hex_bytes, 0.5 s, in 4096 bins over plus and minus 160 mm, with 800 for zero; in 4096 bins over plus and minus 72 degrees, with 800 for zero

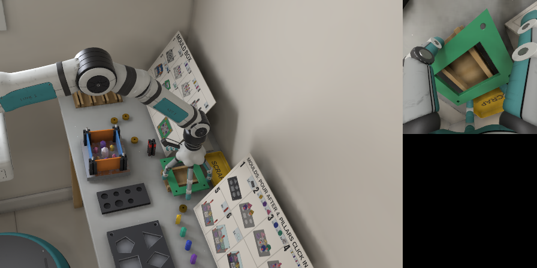R 151 1303 1041, 0 100 0, 94 0 35, 144, tips 0 -83 147, 112 -36 130, 46 63 146, -46 63 146, -112 -37 129. Base. Camera 1335, 11 72 68, 99 -15 0

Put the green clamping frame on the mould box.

80080080080080080035380092082778A82886578D74B81B87374D81C86B82685E800800800
